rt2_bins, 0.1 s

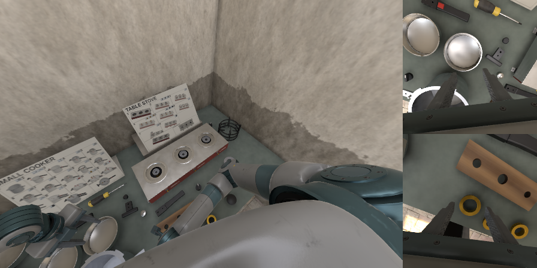R 146 66 56, 0 0 -100, 54 -84 0, 74. L 307 381 197, 0 0 -100, 74 -67 0, 62. Base. Camera 124 -23 853, 58 -22 -78, -35 -94 0

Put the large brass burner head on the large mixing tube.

0 127 128 120 128 128 128 107 128 128 128 128 128 128 131 128 128 128
